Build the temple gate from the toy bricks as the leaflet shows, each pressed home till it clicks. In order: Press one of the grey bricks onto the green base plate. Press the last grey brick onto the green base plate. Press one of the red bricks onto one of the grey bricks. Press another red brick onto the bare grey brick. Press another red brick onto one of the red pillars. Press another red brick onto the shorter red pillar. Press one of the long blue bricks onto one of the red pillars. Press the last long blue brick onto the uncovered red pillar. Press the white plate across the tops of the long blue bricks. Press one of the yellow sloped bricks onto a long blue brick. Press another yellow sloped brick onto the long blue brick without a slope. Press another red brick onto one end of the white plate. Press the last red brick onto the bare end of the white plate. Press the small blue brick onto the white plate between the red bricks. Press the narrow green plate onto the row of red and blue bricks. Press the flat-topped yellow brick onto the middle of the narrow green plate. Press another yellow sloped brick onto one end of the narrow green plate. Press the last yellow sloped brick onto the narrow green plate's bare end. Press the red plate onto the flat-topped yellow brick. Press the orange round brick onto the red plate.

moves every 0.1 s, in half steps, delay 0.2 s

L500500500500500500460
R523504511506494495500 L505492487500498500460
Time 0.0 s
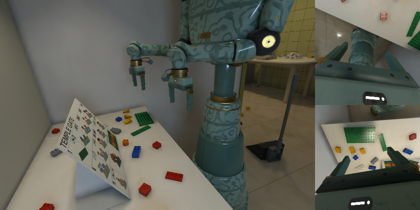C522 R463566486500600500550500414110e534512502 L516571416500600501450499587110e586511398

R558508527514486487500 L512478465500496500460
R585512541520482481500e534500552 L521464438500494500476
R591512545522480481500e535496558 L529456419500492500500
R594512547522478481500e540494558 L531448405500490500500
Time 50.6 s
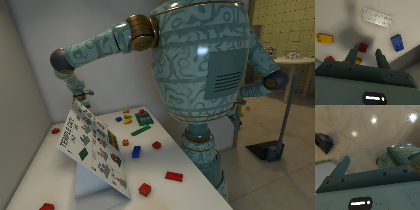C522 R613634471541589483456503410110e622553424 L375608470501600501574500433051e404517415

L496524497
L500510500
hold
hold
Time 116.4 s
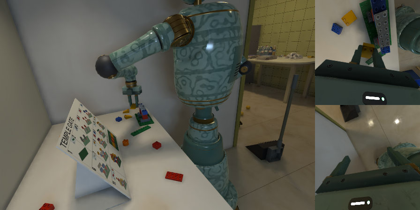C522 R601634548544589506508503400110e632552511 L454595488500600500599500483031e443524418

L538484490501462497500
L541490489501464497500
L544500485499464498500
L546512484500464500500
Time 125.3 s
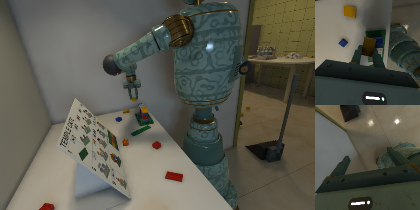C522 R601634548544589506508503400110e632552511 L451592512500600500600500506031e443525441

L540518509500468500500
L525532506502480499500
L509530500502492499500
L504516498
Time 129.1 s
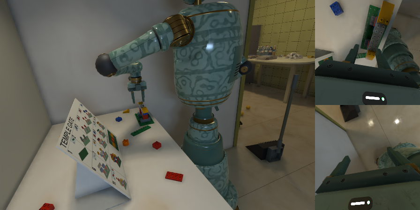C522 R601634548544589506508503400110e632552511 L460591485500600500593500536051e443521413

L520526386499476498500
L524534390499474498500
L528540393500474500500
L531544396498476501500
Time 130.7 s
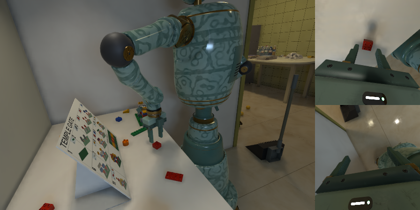C522 R601634548544589506508503400110e632552511 L486614417500600500572500570051e468507370

hold
hold
L499498503
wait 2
L500500500
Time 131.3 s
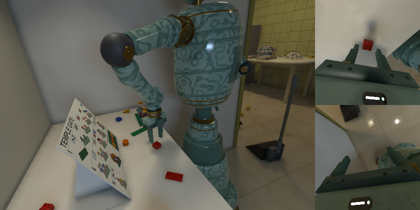C522 R601634548544589506508503400110e632552511 L486614417499600500572500569051e468507370

hold
L500502500
L502512499
L502522499
L500532500
L500536500
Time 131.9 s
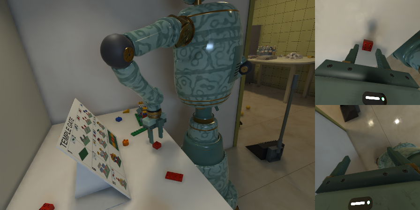C522 R601634548544589506508503400110e632552511 L486617417499600500572500570051e467509370

L500530500
L500520500
L500510500
hold
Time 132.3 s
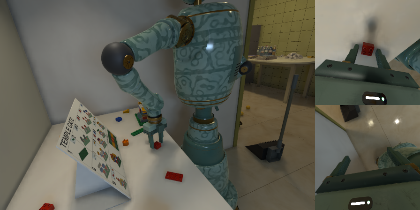C522 R601634548544589506508503400110e632552511 L486623417500600500572500569051e466514373

hold
L500498500500500500460
L500498500500500500460
L500500500500500500461
L500500500
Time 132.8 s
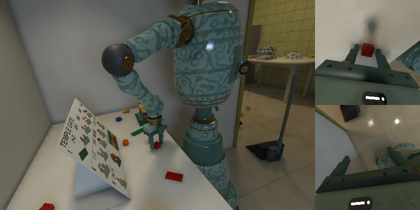C522 R601634548544589506508503400110e632552511 L486623417500600500572500569031e466514373

L500496500
L500476500
L497452504
L485438523500502500500
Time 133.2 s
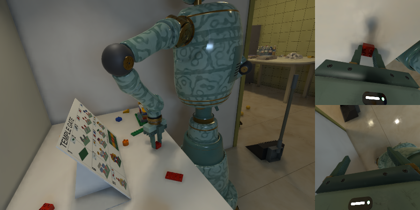C522 R601634548544589506508503400110e632553511 L486621417500600500572500570031e466513372

L468436544499506498500
L453444568500510500500
L445454578500516500500
L442460586500518500500e463522538
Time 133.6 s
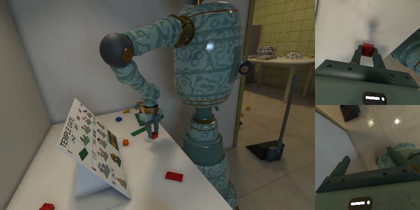C522 R601634548544589506508503400110e632552511 L480609425500600500574500567031e466508371

L446462589500520500500
L453462594500522500500
L462462594500522500500
L471462601500522500500
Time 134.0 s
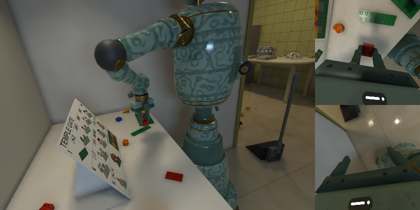C522 R601634548544589506508503400110e632553511 L469601443500600500583500555031e458513380

L482464604500522500500
L492466606500522500500
L497466608500520500500
L502470604502518499500
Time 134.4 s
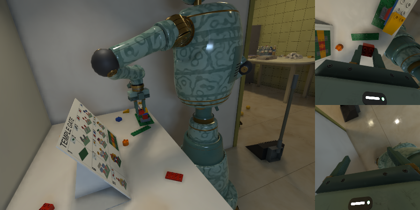C522 R601634548544589506508503400110e632553511 L465593465500600499591500541031e448519397

L504476603502516499500
L504492589503510501500
L505508573501506502500
L503526543
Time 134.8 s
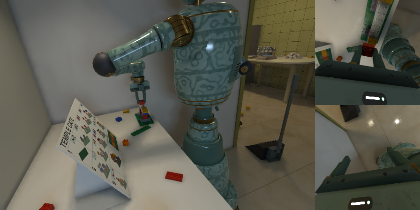C522 R601634548544589506508503400110e632553511 L466589485500600500595500531031e442522418

L502532517
L500524500502500499500
hold
hold
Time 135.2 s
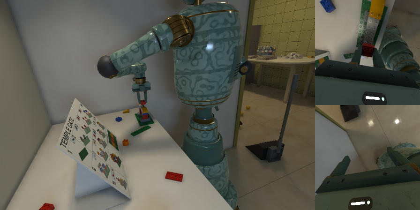C522 R601634548544589506508503400110e632553511 L466594491500600500596500530031e442525424

hold
hold
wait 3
L500508500
L501516502
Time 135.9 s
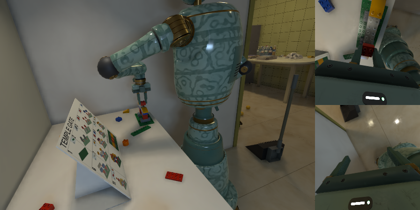C522 R601634548544589506508503400110e632553511 L466594491500600500596500530031e442526423

L501518502
L500514500
L499510498
L501508497
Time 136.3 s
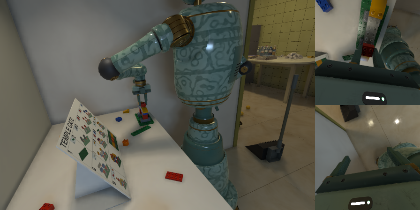C522 R601634548544589506508503400110e632553511 L466597491500600500596500530031e443527424

L502508499
L502508499
L500510500
L500512500
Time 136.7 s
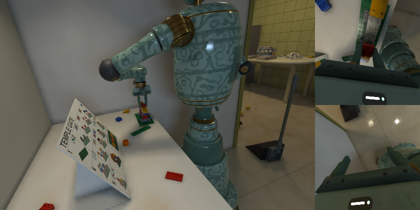C522 R601634548544589506508503400110e632553511 L466599491500600500596500530031e444528423

L500514500
L500518500498500501500
L500518500
L500520500
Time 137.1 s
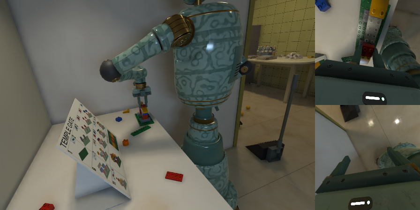C522 R601634548544589506508503400110e632553511 L466601491500600500596500530031e444529424

L499522498500500500500
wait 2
L499510498
L499502498500500500516
L500500500
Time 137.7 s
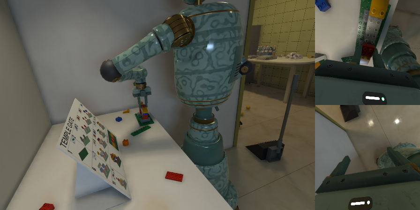C522 R601634548544589506508503400110e632553511 L466601491499600500596500529031e444529424

L502498499
hold
L500494500
L498474501
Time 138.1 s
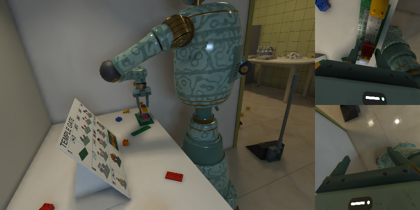C522 R601634548544589506508503400110e633553511 L466601491499600500596500530047e444529423

L499450498500500500504
L492428484
L481418465
L467422441
